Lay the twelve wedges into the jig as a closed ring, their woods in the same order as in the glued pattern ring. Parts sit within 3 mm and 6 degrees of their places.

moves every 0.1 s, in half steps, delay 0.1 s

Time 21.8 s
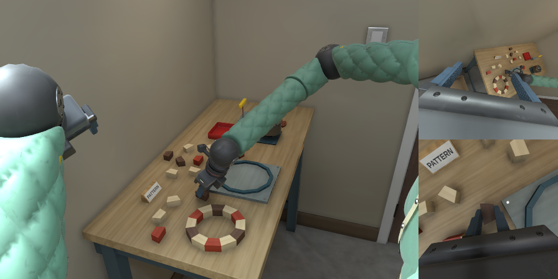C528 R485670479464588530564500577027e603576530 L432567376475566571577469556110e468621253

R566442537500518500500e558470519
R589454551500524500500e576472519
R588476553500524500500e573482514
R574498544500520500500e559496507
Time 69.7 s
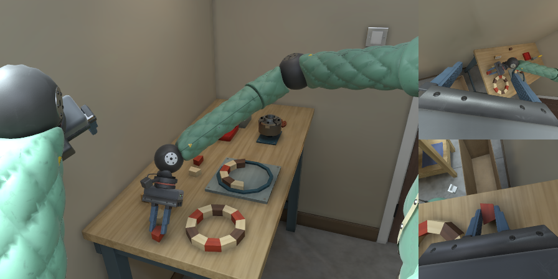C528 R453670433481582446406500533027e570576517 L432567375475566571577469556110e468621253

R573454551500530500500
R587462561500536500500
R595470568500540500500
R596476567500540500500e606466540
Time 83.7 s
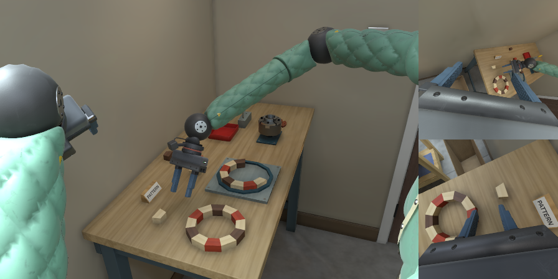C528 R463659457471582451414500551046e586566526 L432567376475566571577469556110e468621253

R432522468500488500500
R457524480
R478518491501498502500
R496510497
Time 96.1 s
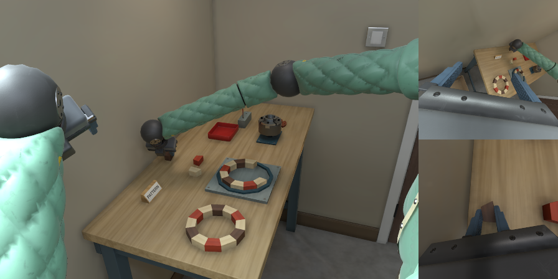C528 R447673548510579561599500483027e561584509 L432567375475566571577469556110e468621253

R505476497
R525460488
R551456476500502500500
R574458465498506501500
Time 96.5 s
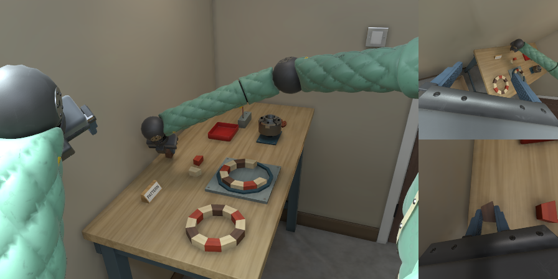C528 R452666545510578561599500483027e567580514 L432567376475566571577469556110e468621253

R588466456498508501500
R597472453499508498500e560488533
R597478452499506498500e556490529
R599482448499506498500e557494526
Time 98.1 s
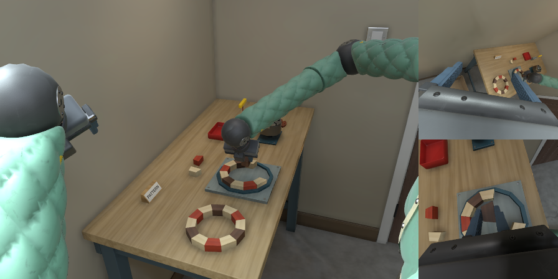C528 R529657504521579558594501465027e622576533 L432566376475566571577469556110e468621253

R574518460e526510499
R549520472500504500500e513512498
R526518485
R511510495
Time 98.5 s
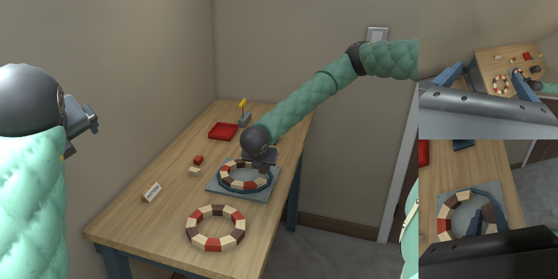C528 R540662498523579557593500463027e627578533 L432566376475566571577469556110e468621253

hold
hold
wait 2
R501498497
R500498496
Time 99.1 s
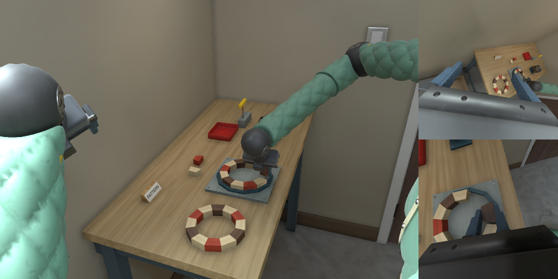C528 R540662498523579557593500463027e628578533 L432566376475566571577469556110e468621253

hold
hold
hold
R501498497
R499502498
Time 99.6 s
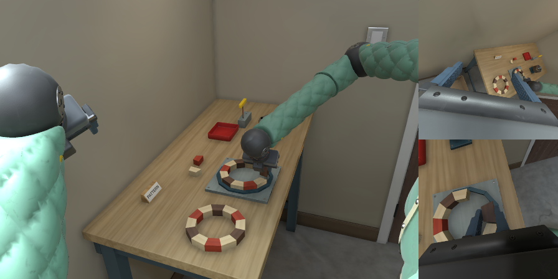C528 R540662498523579557593500463027e627578533 L432566376475566571577469556110e468621253

R499508498
R501514497
R502522495
R502528495
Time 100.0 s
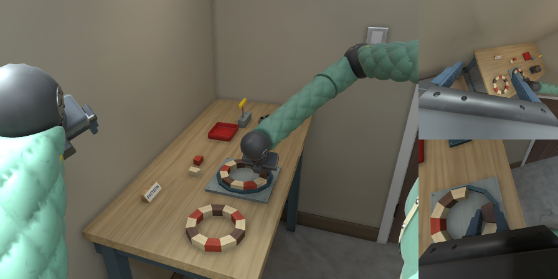C528 R540666497523579557593500463027e626580532 L432566376475566571577469556110e468621253

R502522495
R502514495500500500519
R503506496
hold
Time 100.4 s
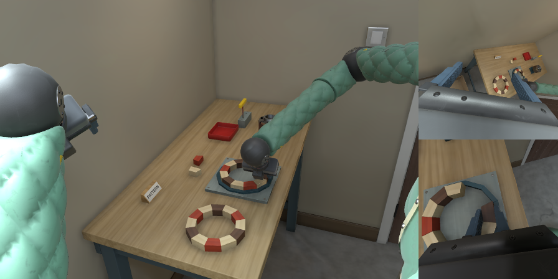C528 R540670497523579557593500463037e625582532 L432566376475566571577469556110e468621253

hold
hold
hold
R502486499
R498474501
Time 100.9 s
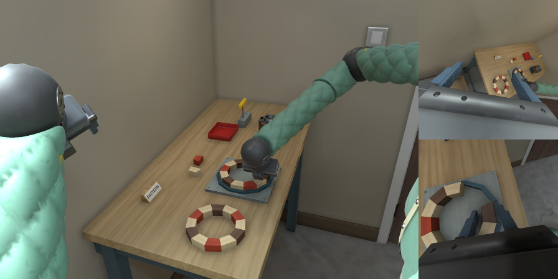C528 R540669497523579557593500463046e626582532 L432566376475566571577469556110e468621253

R486460509
R467450520498500501500e479478503
R440452537496500502500e466474503
R416462551495500503500
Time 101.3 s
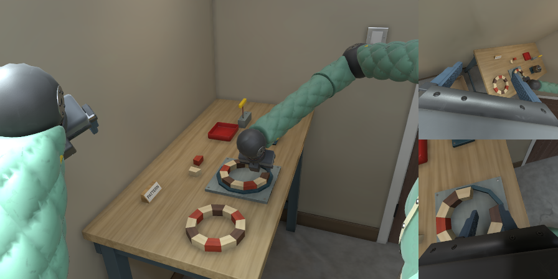C528 R533660501522580556593500463046e624577533 L432566376475566571577469556110e468621253

R406476558495500503500
R405484561495500503500
R405488561495500503500e436500491
R406492563495500503500e430496489
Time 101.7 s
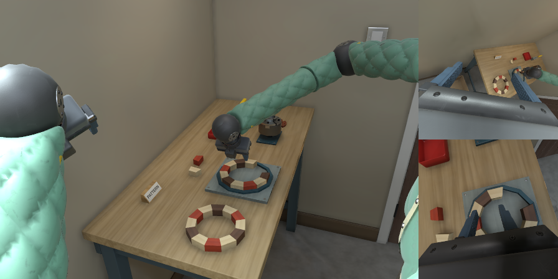C528 R513657514522582552593499462046e614576532 L432567376475566571577469556110e468621253

R403496562495500504500e427500486
R403502562495500504500e425506483
R407508560495500503500
R405510561495500503500
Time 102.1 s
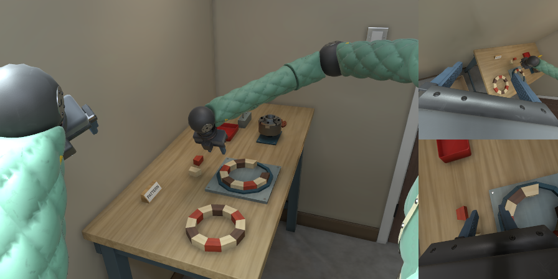C528 R493658527521585549592499462046e600576529 L432566376475566571577469556110e468621253

R420520550495500504500
R435524540
R463526524499498503500
R482522513
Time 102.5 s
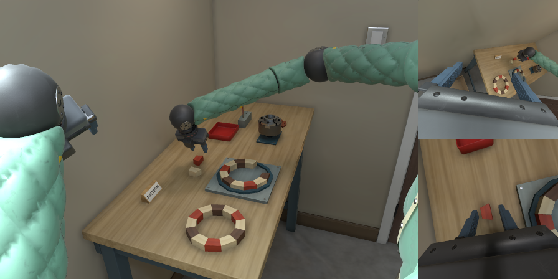C528 R479663536520586546592500462046e590579525 L432567376475566571577469556110e468621253

R497512504
hold
hold
hold
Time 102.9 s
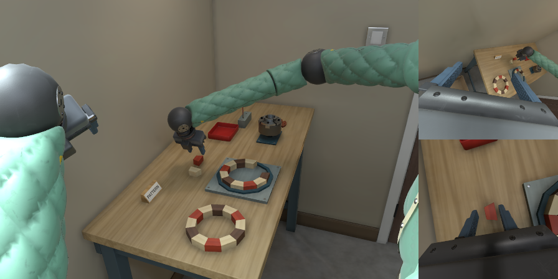C528 R478665536519587546593500462046e589580525 L432566376475566571577469556110e468621253

hold
hold
hold
R504498500
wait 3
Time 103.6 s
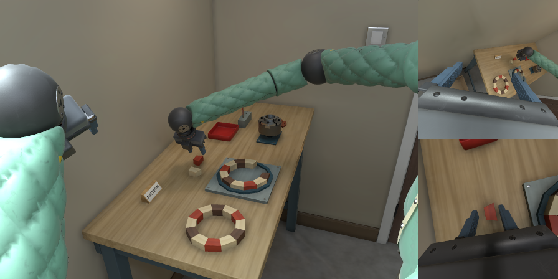C528 R478665536519587546593500462046e589580525 L432566376475566571577469556110e468621253

R501514497
R501532497
R503538496
R502528499500500500460
R502514499500500500460
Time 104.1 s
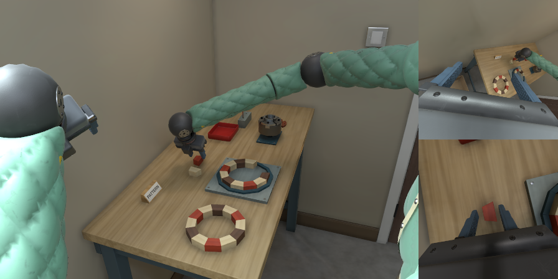C528 R478671536519586546593500462046e588583523 L432567376475566571577469556110e468621253

R502504499500500500460
R502498499500500500469
hold
hold
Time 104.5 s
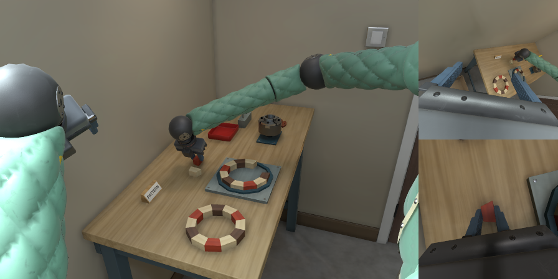C528 R478673536519586546593500462027e588584523 L432566376475566571577469556110e468621253

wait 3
R502488499e487496495
R505476497e493490499
R521460492501490502500e514482511
R540452485500480500500
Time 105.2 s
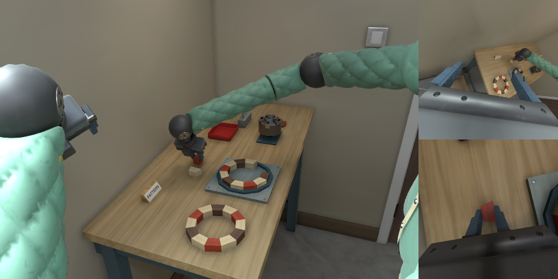C528 R479670536519586546593500463027e590581525 L432567376475566571577469556110e468621253

R560452482500470500500
R571460477500466500500
R578470474500462500500
R576476473497462499500
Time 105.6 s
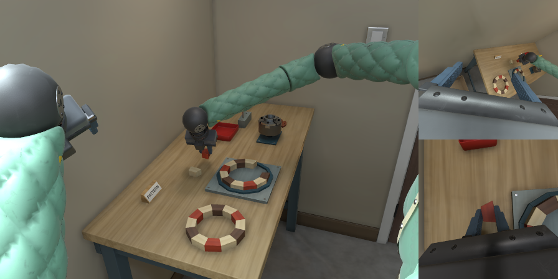C528 R491661532508586550599501484027e608574531 L432566376475566571577469556110e468621253

R576482473499460498500
R575484471500460500500e582476514
R578486469500460500500
R577486470500462500500
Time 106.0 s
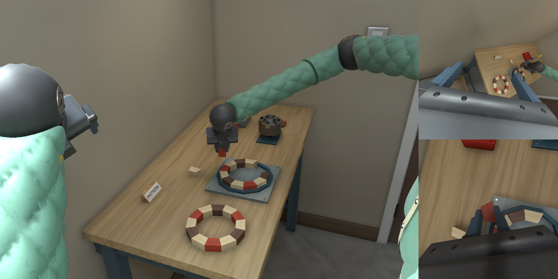C528 R506658526493586550599500513027e628569534 L432566376475566571577469556110e468621253

R577494470499462498500
R577496470500460500500
R578498469500460500500
R577502470498462501500e583480493
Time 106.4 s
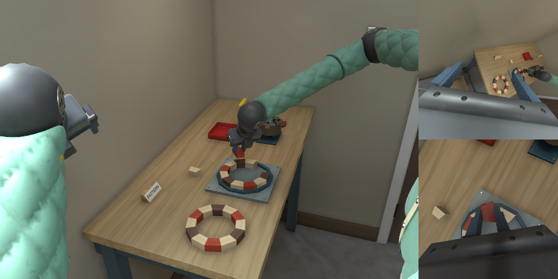C528 R522657520480586546592500539027e648566534 L432566376475566571577469556110e468621253

R568510472498466501500
R555516476500472500500
R536522483500480500500
R517520490500490500500
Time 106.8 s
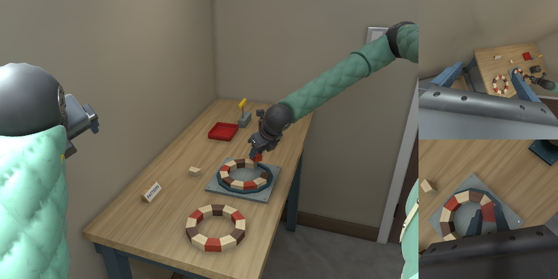C528 R536661515469586540580500560027e662563533 L432566376475566571577469556110e468621253

R506512495
R503502496
R503496496500500500500
hold
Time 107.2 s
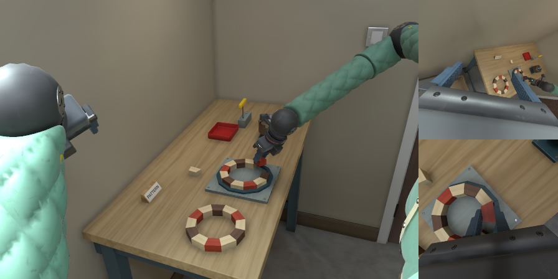C528 R536663514469587539579500561027e662564532 L432567376475566571577469556110e468621253

hold
hold
R499496498
hold
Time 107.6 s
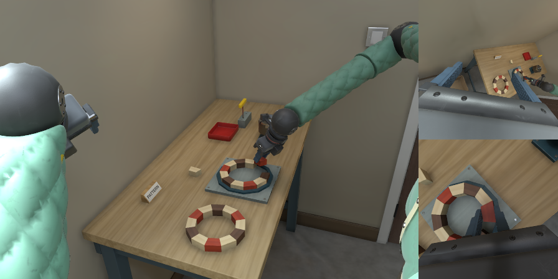C528 R537663514469587539579500561027e662564532 L432566376475566571577469556110e468621253

R498496496
hold
hold
hold
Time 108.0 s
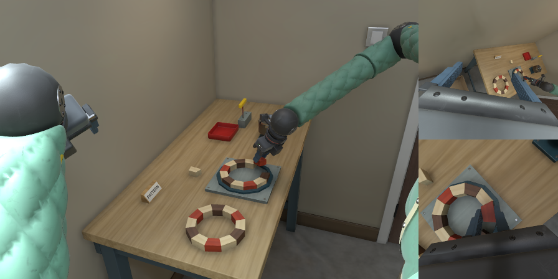C528 R536662514469587539579500561027e662564532 L432566376475566571577469556110e468621253

R502506499
R502516499
R500526500
R500528500
R500522500
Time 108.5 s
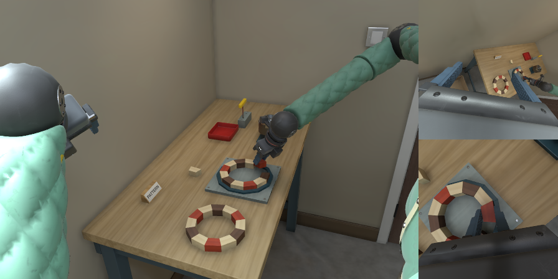C528 R536667515469587539579500561027e661566532 L432566376475566571577469556110e468621253

R500512500500498500519
R502504499
hold
hold
